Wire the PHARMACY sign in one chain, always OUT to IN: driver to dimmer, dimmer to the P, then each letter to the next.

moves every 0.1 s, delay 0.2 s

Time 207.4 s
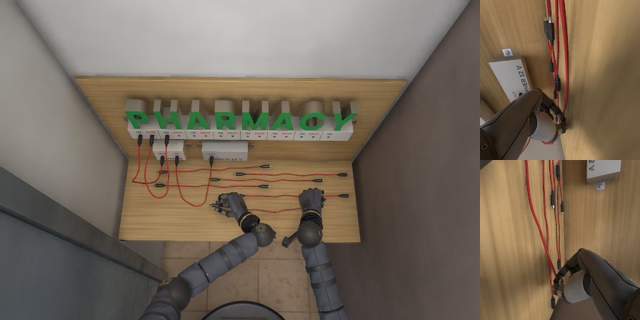C567 R566812342562573530457500590002t514534624i516556626m507545563r490543556l478542551e570787231 L481819339419557511491506401000t514463624i516441625m506456571r490460563l479460556e454776264

R485486497500492499500e516497503 L500467481497506503500t502490497i502511497m500500497r500500497l500500498
R481482496500490499500e512497503 L496461473495510504500t502491497i502509497m500500497l500500498
R476479496501489499500e508498504 L492460468494512505500t502489496i502511496m500500497r500499497l500500498
R474478497501488499500e507498506 L489460466493513506500t502487496i502514495m500500497l500499498
R475478499500487499500e506497508 L489459467493514506500t502485495i502515495m500500497
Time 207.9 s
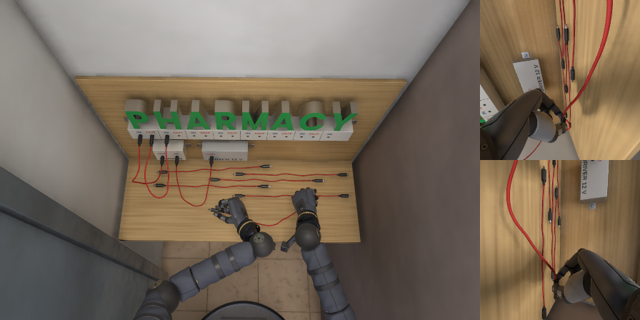C567 R557804341557572540443500582002t514534624i516556626m507545563r490543556l478542551e577786233 L480802328418554519478499403000t514464624i516442626m506456566r490460559l479460553e443778261

R476478500501487500500 L491460471493515506500t502483494i502517494r500499499l500499499e479500493
R476478502501487500500 L493464478493515507500t503481493i503518493m500499498r500499499l500499499e489505487
R476477503501487500500 L496469486493515507500e495506488
R475476505502487500500 L498474494493516507500r500499499e497503493
R476477508503487500500 L500479502494516507500t503484494i503515494e500502495
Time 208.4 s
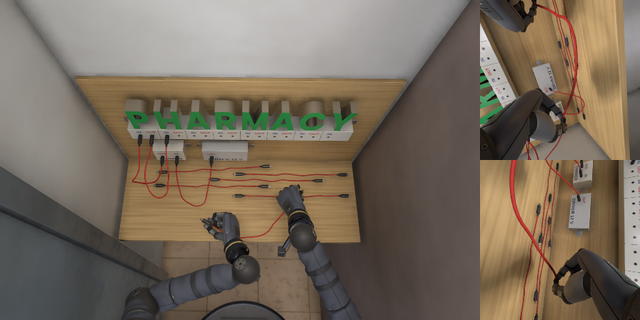C567 R543792342547570554425500566002t514534624i516556626m507545563r490543556l478542551e579784239 L476782315420548535452484414000t514463624i516442626m506455563r490458557l478458551e433779256

R476477510503487501500 L502483508494516507500t502490497i502510497r499499499e502502496
R476476511503488502500 L504487513494516506500t501491497i501508497
R477476511504488502500t501510497i501492498 L505490518494516506500i501509497
R477476510504488503500 L504491522495517506500t502489497i502511496r500499500
R477476509504488504500 L503491524495517506500t502486495i502513495
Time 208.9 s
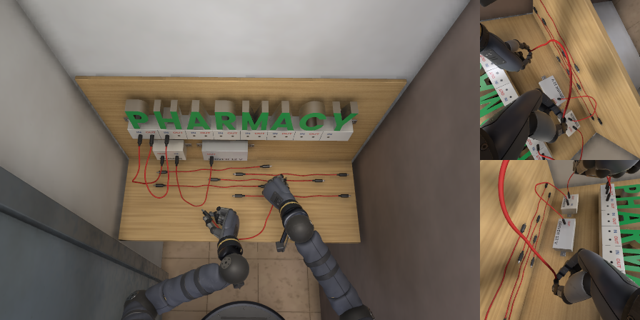C567 R529779347531567567411495546002t514534624i516556626m507545563r490543556l478542551e580780250 L478773320428544553432468434001t514464624i516442626m507455563r490457556l478458551e432778257

R476476507504488504500 L500489524494517506500t502485495i502515494
R476477505504488504500 L496487524494517505500t503483494i502516494
R478478504504490504500 L491485523495516504500t503481493i503518493e479481517
R481481502504491504500 L488485520496514504500e477479516
R485486501503493503500 L488486515497510503500e481482512
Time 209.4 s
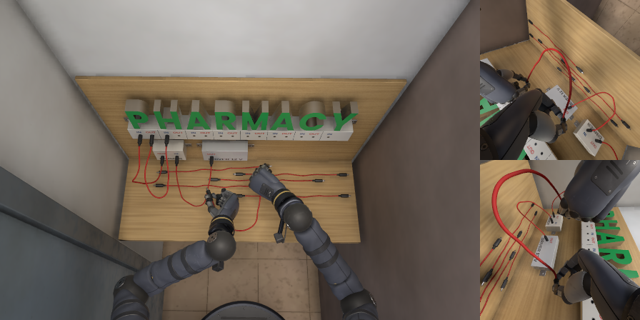C567 R516766351512563577404486526002t513534624i516557626m507545563r490543556l478542551e580776259 L478766334443543570420454462000t514463624i516442625m506455563r490457556l478458551e424770267

R490490501502495503500 L491490510497507502500t502484494i502515494e487488507
R495494500501497502500 L495494506498505501500t502490497i501510497e493494503
R499497500 Lt502492498i501508498
L500499500
Li502509497
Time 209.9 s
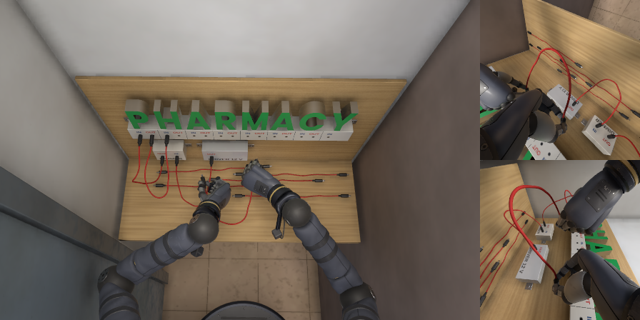C567 R511761352503561579403482517002t513534624i516557626m507545563r490543556l478542551e580774262 L474762339450544575417450474000t514463624i516441626m507455563r490457556l478458551e418764270

hold
hold
hold
L499501500
hold
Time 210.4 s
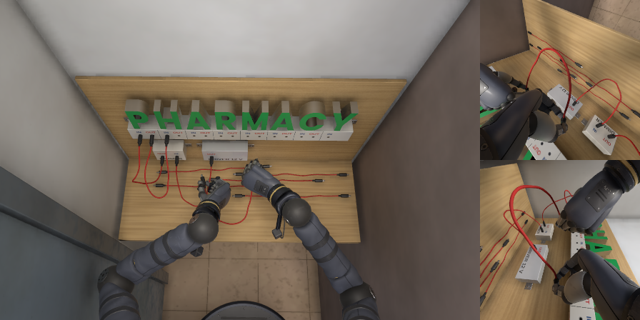C567 R511761352503561579403482517002t513534624i516557626m507545563r490543556l478542551e580774262 L474762339450544575417450474001t514464625i517442626m507455563r490457556l478458551e418764270

hold
hold
Le506507496
L501500499e519518489
Le530525483
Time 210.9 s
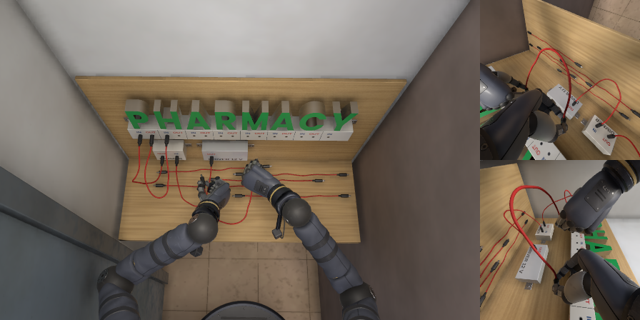C567 R511761352503561579403482517002t513534624i516557626m507545563r490543556l478542551e580774262 L474762339450544575417450474001t514464625i517442626m507455563r490457556l478458551e418766270

Lt501490497i501509497e535526481
L500500500500500500500t501491497i501508497e537523480
L500500500e539520480
Le542517480
Le543513481
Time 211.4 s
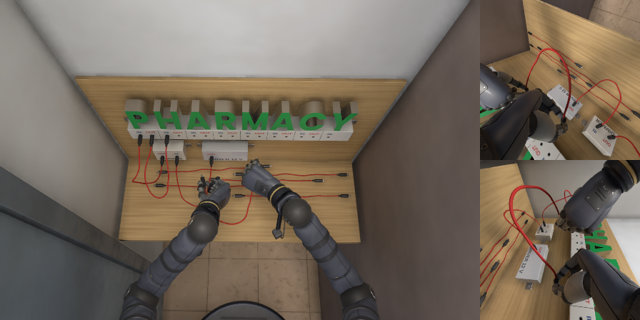C567 R511761352503561579403482517002t513534624i516557626m507545563r490543556l478542551e580774262 L474762339450545575417451474001t514464624i516441625m507455563r490457556l478458551e437778260

L500500499e531508486
Le513503494
hold
hold
hold
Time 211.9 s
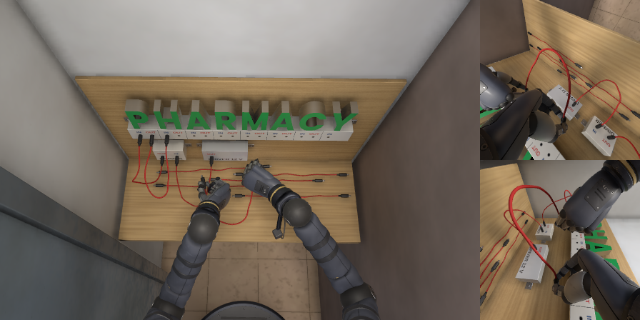C567 R511761352503561579403482517002t513534624i516557626m507545563r490543556l478542551e580774262 L474762339450544575417450474001t514464624i516441625m507455563r490457556l478458551e450782254

R497497500501498501500 L496494503499503500500e489495510
R493493500502496502500 L491488507498506501500e476490520
R489490500502495502500 L483483511498508502500t501490497i501510497e464484526
R486488500502494502500 L476481515497510502500t501491497i501509497e456478528
R485487500502493503500 L468475519496512502500i501510497e455472529
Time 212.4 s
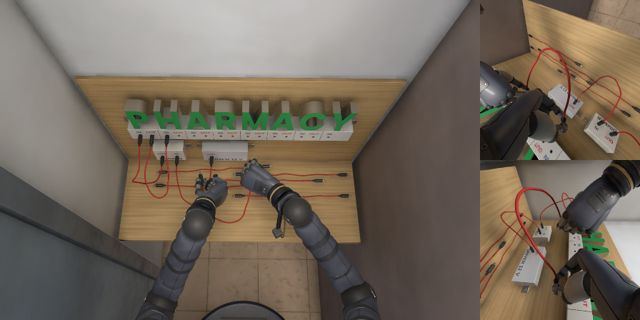C567 R508758352498559581403479512002t513534624i516557626m507545563r490543556l478542551e580773263 L470758342455545577416448481001t514464624i516441625m507455563r490457556l478458551e440778261

R486486500503493504500 L465472522495513503500e464471527
R489488500502495503500 L473478527496511502500t501489496i502512496e479475523
R492492500501496502500 L484488531498508501500t500491497i501509497e491481518
R496496500 L493497527e499488513
R499499500501499501500 L498501520500501500500e502493508
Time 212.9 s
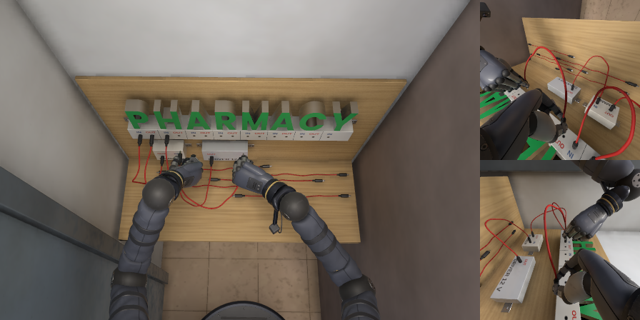C567 R501752352486556582403474501002t513534624i516557626m507545563r490543556l478542551e579771267 L456747355469549582417445502000t514464624i516442626m507455563r490457556l478458551e425764274

R500499499 L500501510t501489497i501511497
Lt501491498i501509498
hold
Li502509497
Lt501490497i502511496
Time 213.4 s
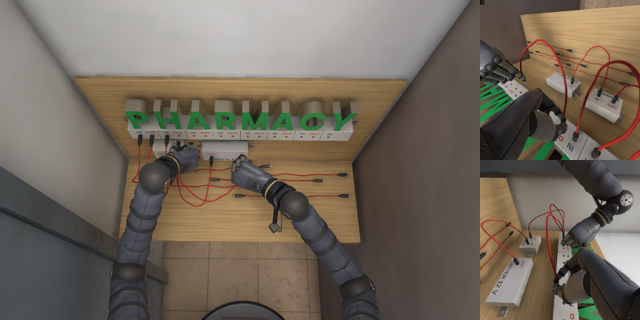C567 R500751352485555582404473500002t513534624i516557626m507545563r490543556l478542551e579771267 L455747361470549582417445502001t513464624i516441626m507455562r490457556l478458551e425762276

L501500502501499500500t501489496
L501500503501498500500
L501500504501498500500
L500500504501498500500i502511496
L500500504
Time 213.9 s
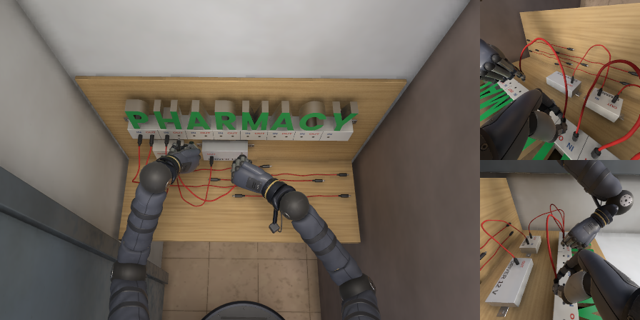C567 R500752352485555582404473500002t513534624i516557626m507545563r490543556l478542551e579771267 L455747362468548582417445500000t513464624i516442626m507455563r490457556l478458551e426762277

L500500505
L500500505
L500500504
Lt502487496i501512496
Lt502485495i502514495
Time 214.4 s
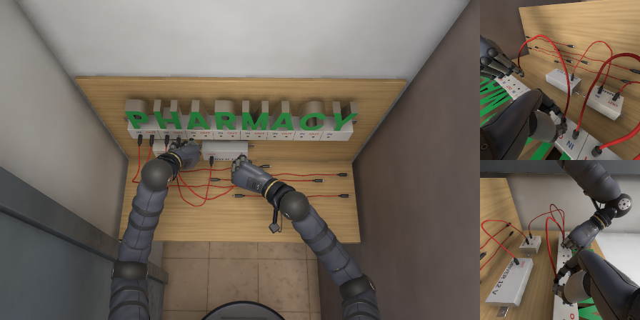C567 R500751352485555582404473500002t513534624i516557626m507545563r490543556l478542551e579771267 L455747364467547582417445499000t513464624i517442626m507455563r490457556l478458551e426762278

Lt502482494i502517494
Lt502480493i503519492
Lt502478492i503521491
Lt503477490i504524489
hold
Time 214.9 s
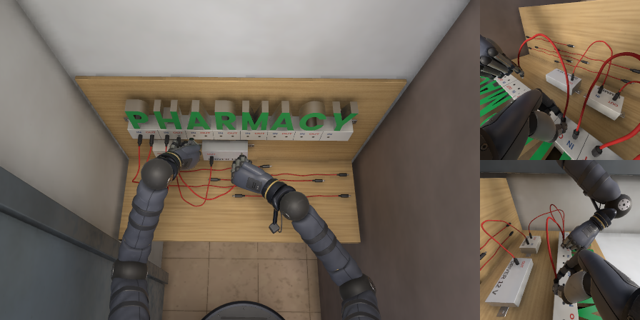C567 R500751352485555582404473500002t513534624i516557626m507545563r490543556l478542551e579771267 L455747364467547582417445499000t514463624i516442625m507455563r490457556l478458551e426762278

L500500502
L500500503
L501500504
L501501505
L500501506
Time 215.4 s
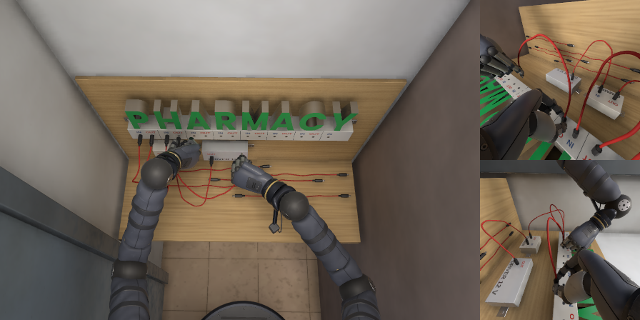C567 R500751351485555582404473500002t513534624i516557626m507545563r490543556l478542551e579771267 L455747364467547582417445499000t514462624i520442626m506455563r490457556l478458551e426761278

L500501506
L500501506
Lt504478491
hold
L500502505
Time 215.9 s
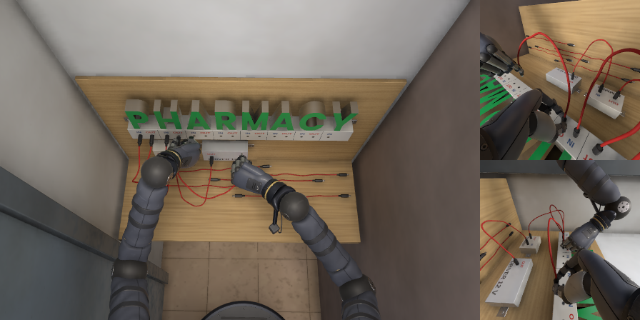C567 R500751351485555582404473500002t513534624i516557626m507545563r490543556l478542551e579771267 L455746365467547582417445499000t514462624i520442626m506455563r490457556l478458551e427761278

Lt504479492
L500501504t502489497i500511496
L500501502t499500500i500499500
L500501501t500501500i500498500
L500500500t500502500i500497500
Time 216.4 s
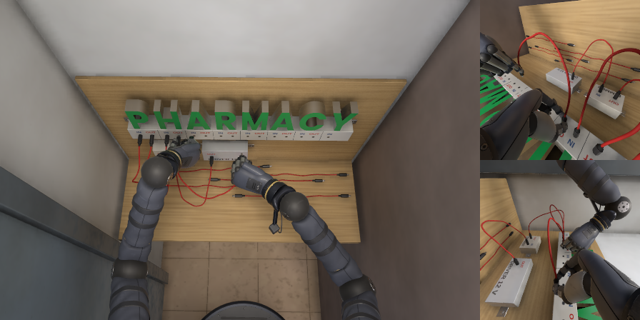C567 R500751351485555582404473500002t513534624i516557626m507545563r490543556l478542551e579771267 L455746365467547582417445499000t515463624i520442626m506455563r490457556l478458551e427761278

L500500498t500503500i500497500
L500501494
L500502492500501500500i500499500
L500501492t500502500i499500500m500501503r500501502l500501501
L500501495499501500500
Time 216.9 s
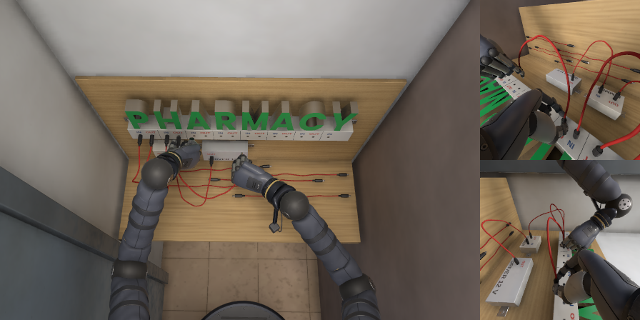C567 R500752352485555582404473500002t513534624i516557626m507545563r490543556l478542551e579771267 L456747363468547582417445499006t514467624i520437626m506455563r490457556l478458551e426762277

L500501498i498500500m500501505r500502503l501502502
Li497500500m500501506r500503503l501502503
Lm500500506r500503504l501501505
Lt501501500m500500506r500501506
Li499500499m500500502r500499504l500500503
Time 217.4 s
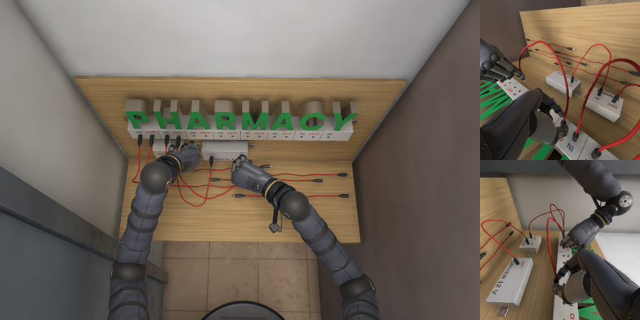C567 R500752352485555582404473500002t513534624i516557626m507545563r490543556l478542551e579771267 L456747362468548582417445500006t514468624i517437626m506456570r490460560l479461554e425762277

Lt501495500i500507499m500500503r500499504l500501503
Lt500495500i500506500
L499500499
Rt503509497 Lt500496500i500505500
Lt500501500i501506500
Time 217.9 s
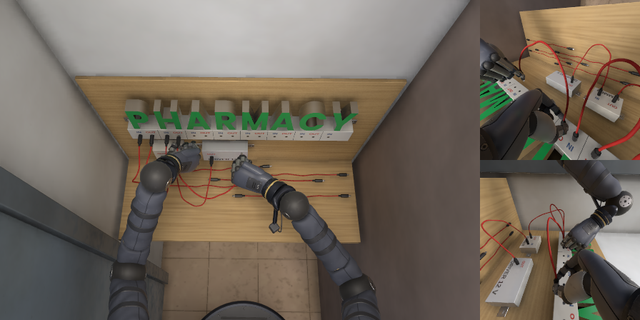C567 R500752352485555582404473500002t513534624i516557626m507545563r490543556l478542551e579771267 L455747362468548582417445500000t515465624i516443626m507456574r490460566l478461559e425762277

Lt500499500i500503499
L500499501t500494498i501507497m500500499r500500499l501499499
L500499502t501487495i502510495m500500497r500500497l501499498
L501499502t501484494i502513494l501499497
L501500503i502515494m500500497r500500497
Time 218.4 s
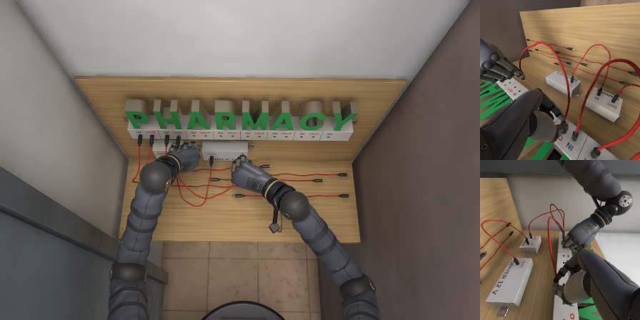C567 R500751352485555582404473500002t515534624i516557626m507545563r490543556l478542551e579771267 L455747362468548582417445500000t515464624i516446625m507456573r490460565l479461558e425762277

L500500505t501488496i502513495m500500497r500500497l501500498
Rt500509497 L499500506t501487496i503514495m500500497r500500497l500500498
L499500507t501485495i503516494m500500497r500500497l500500498
Lm500500497r500500497l500500498
Lm500500497l500499498
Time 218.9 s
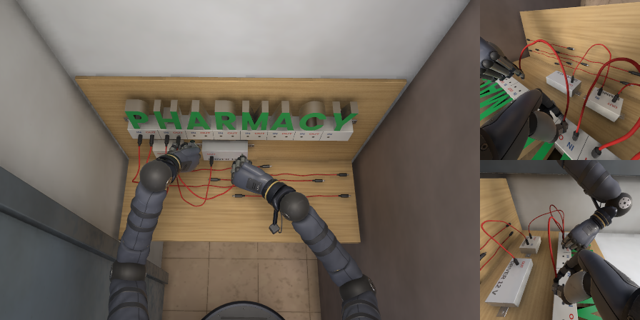C567 R500751351485555582404473500002t514535624i516557626m507545563r490543556l478542551e579771267 L455747362468548582417445501000t516463624i518446625m507456569r490460561l479460555e426762277

Lm500500497r500499497l500499498
hold
Lm500500497l500499498
L500501507
L502501508m500499498r499499499
L502501509
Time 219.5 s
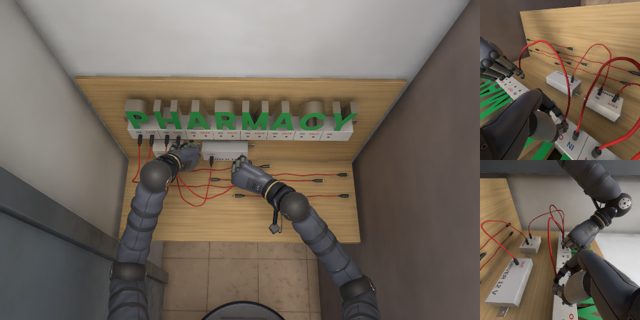C567 R500751351485555582404473500002t514535624i516557626m507545563r490543556l478542551e579771267 L456747362468548582417445501000t517463624i518447625m507456563r490459557l478459551e426761277

L501501510t500488496i501512495m500499500r500498500
L500501508t500486496i502513495m500500501l500500501
L499501508t499491497i501509496
Lt499493498i500506498m500501503r500500502l501501502
hold
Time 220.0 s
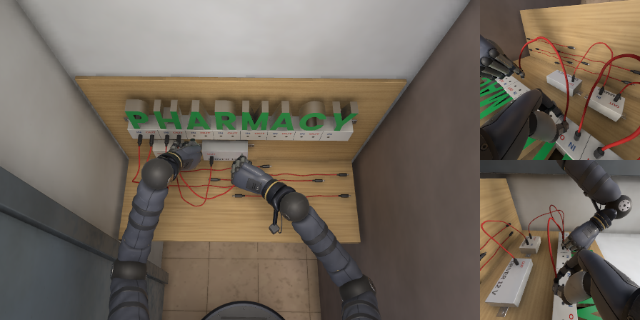C567 R500751351485555582404473500002t514535624i516557626m507545563r490543556l478542551e579771267 L456747364468548582417445500000t518463624i519447625m507455563r490457557l478458551e426761278

Lt498493498i500507498m500501504r500501503l501501503
hold
L500501507
L500501504
L500500501e502503498
L500500499
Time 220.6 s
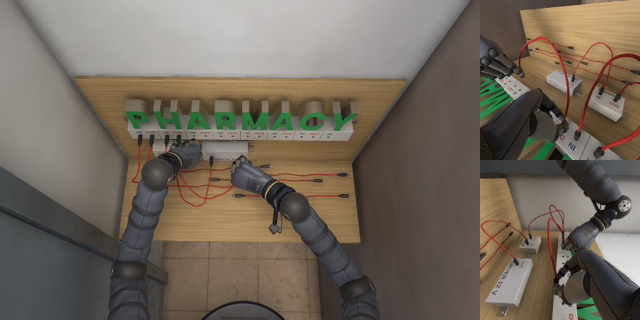C567 R500751351485555582404473500002t514535624i516557626m507545563r490543556l478542551e579771267 L456747363468548582417445500000t517464624i517447626m507456568r490458560l479460555e426761278

L501500498t499492498
Lt500490497i501509497m500500499l500500499
Lt500489496i501510496m500499498r499500498l500499498
Lt500492498i501507498
Lt500494498i501505498
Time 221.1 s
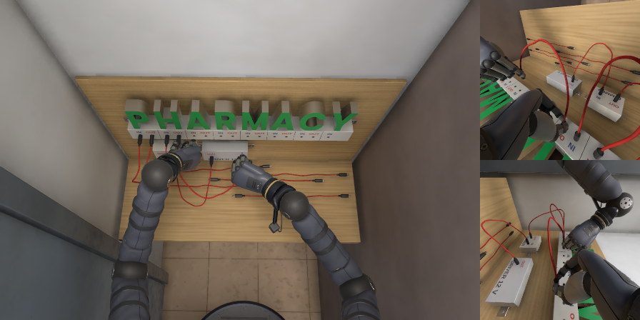C567 R500752352485555582404474500002t514535624i516557626m507545563r490543556l478542551e579771267 L456747363468548582417445500000t516464624i516447625m507456567r490458559l479459553e427762277

hold
Lt500497499i500501499m500501502r500500502l501500502
L501499500t500503500i499493500m500501505r500501505l501502505
Lt499507500i498489500r500501504l500501503
Lt499507500i498489500r500500502
Li499493500m500500502r500500502l500500502
Lt500502500m500500502
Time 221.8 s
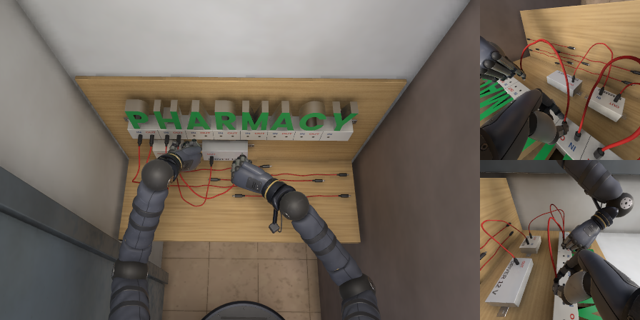C567 R500751352485555582404473500002t514535624i516557626m507545563r490543556l478542551e579771267 L456747363468548582417445500008t515470624i515438625m507456571r490459562l478460556e427762278

Lm500500502
L499499499m500500502r500500502l500500501
L500499499l501500501
L501497498
L505493494r500501501
Rt500508498i502490497 L507488486
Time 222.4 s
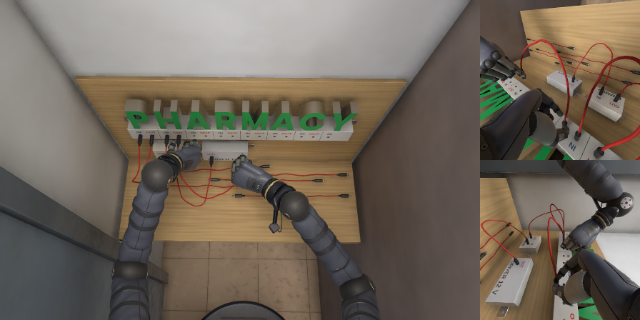C567 R500752352485555582404473500002t514535624i516557626m507545563r490543556l478542551e579771267 L456747363468548582417445500011t515472624i515435625m507457574r490459565l479460559e427762278

L503484473501499499500
R498499499 L496482467501496497500
R491495498500500499500 L484481477501492493500e498504496
R481491497500500498500 L474480491502488489500e499501499
R471487496500499497500e485489518 L470482500503486488500e498499500
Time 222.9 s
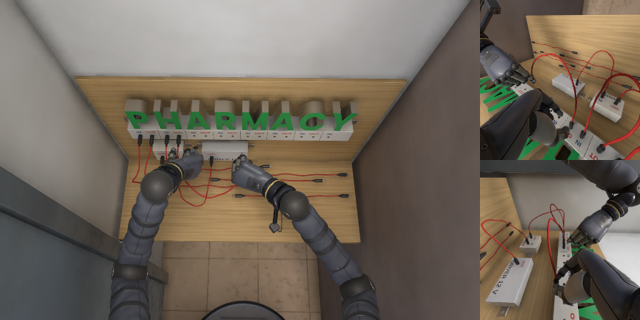C567 R500751352485555582404474500002t513534624i517556626m507545563r490543556l478542551e578770268 L457739351467548581415447496011t515472624i515435625m507457574r490460566l479460559e426762277

R463485496500499497500e488479526 L471483504503486489500
R458488499500499495500e488471532 L473485503503485490500
R456493502500499494500t503510497i501492497e480472530 L476488501503484491500
R456499504500499493500i501491497 L478492500503484493500
R458502506500498493500t503512496i501489496 L479497501502483494500
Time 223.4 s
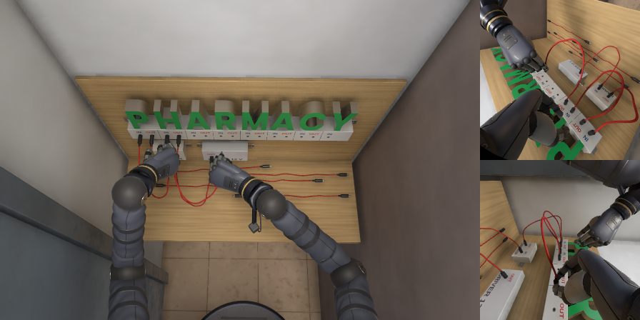C567 R481745351488556582402481499002t513534624i517556626m507545563r490543556l478542551e569760281 L441730351457552574410467471011t515472624i515435625m507457574r490460566l479460559e425762277

R470504514500499495500t503514496i502487495 L479503503501482496500
R483504521501499497500t502516495i502485494 L480507505500482498500
R494503521t503517494i503483493 L483509507499484499500
R500501515t503519493i503482493 L485509508499486500500
R502501508t503517494i503485494 L488508506499488500500
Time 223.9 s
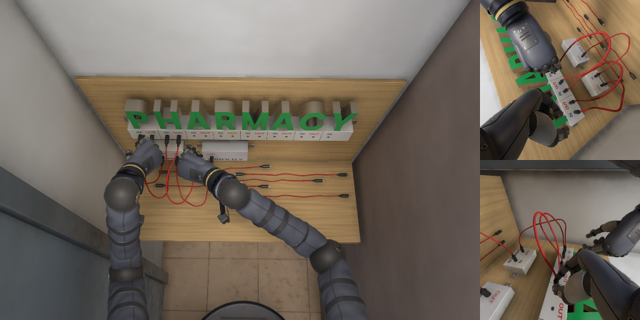C567 R465747358492556582400491497001t513534624i516555626m507545563r490543556l478542551e556752287 L429730352440554559422475443011t515472624i515435625m507457574r490460566l479460559e425762276

Rt503511497i502491497 L491506504499492500500
Rt502508498i501492497 L495503502499496500500
R500499499 L499501500
hold
hold
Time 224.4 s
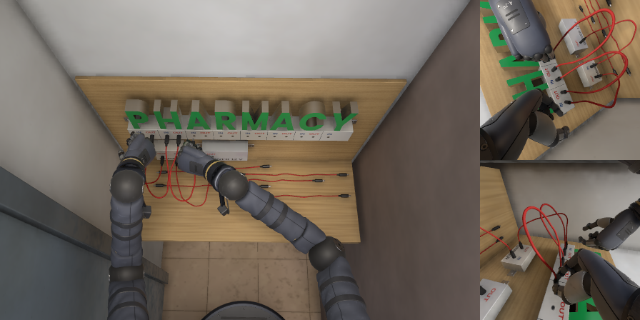C567 R465747361492556582401490497002t513534624i516556626m507545563r490543556l478542551e556751288 L424734354432556547431474432011t515472624i515435625m507457574r490460566l479460559e425762276

hold
R500499501498501500500t502511497i501491497
R500499503497503500500t503512496i502490496e500492505
R500498504497503500500
R501499504497502500500e501491505
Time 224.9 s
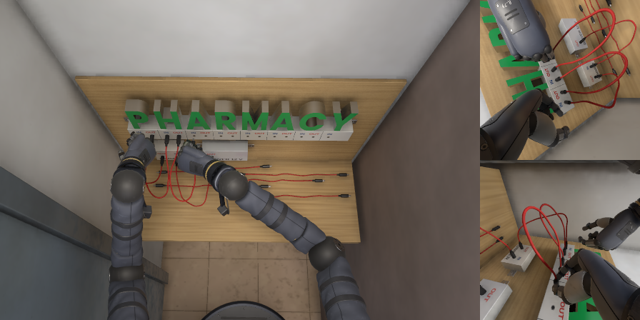C567 R465747361493558581401490498002t513534624i516556626m507545563r490543556l478542551e556750288 L424734354432556548431474432011t515472624i515435625m507457574r490460566l479460559e425762276

R501499504e501493504
R501500505t502511497e501495503
R501501505
R501500504
R501500503t502513496i502488496
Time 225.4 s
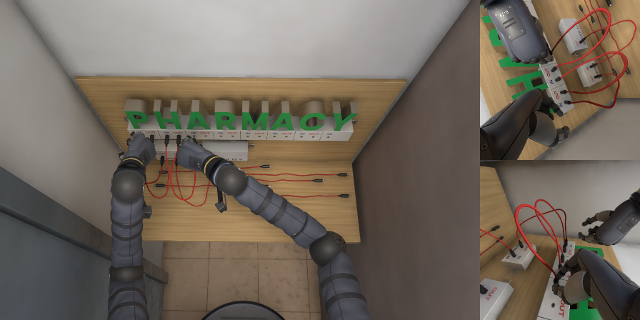C567 R466747363495560580401490501001t514534624i517556625m507545563r490543556l478542551e556747290 L424734354432556548431474432011t515472624i515435625m507457574r490460566l479460559e425762276

Rt502515495i502486495
Rt502518494i502484494
Rt502520493i502481493
Rt503522491i504479491
Rt503523491i504477490
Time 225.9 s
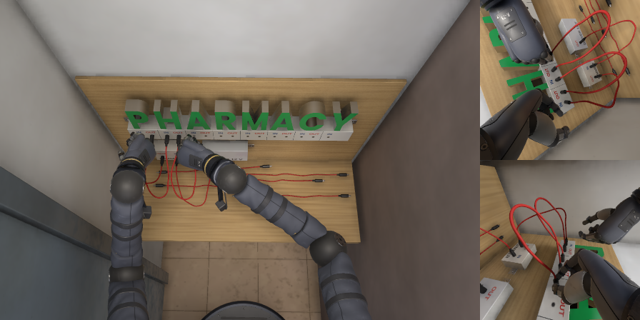C567 R466747364495560580401490501001t514535624i516556626m507545563r490543556l478542551e556747290 L424734354432556548431474432011t515472624i515435625m507457574r490460566l479460559e425762276

Rt503524490
R501500503
R501500504i503477489
R501500505
R501500507
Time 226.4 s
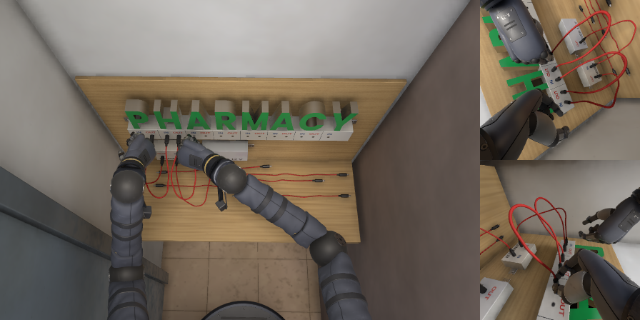C567 R466747364495560580401490501000t514536624i518556626m507545563r490543556l478542551e556746290 L424734354432556548431474432011t515472624i515435625m507457574r490460566l479460559e425762276

R502501507
R502501508
hold
R502502507500501500500
hold
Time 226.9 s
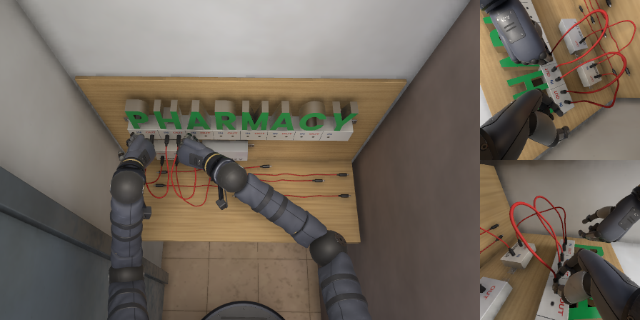C567 R466746365494560580401490500000t514536623i518556626m507545563r490543556l478542551e556746291 L424733353432556548431474432011t515472624i515435625m507457574r490460566l479460559e425762276

hold
hold
Rt503521491
R501502504t502510497i501489496
R501501502t500499500i500501500
R500501501t500499500i500502500
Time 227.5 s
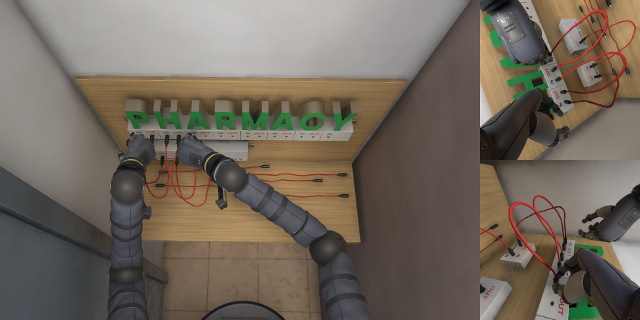C567 R466746365494560580401490501000t514536623i518556626m507545563r490543556l478542551e556746291 L424733353432556548431474432011t515472624i515435625m507457574r490460566l479460559e425762276

R500501500t500498500i500503500
R500502496501500500500t500497500i500503500
R500502492502500500500t500497500i500503500
R500502492503500500500
R500502493t501500500i498503499m500499505r500498503l500499503
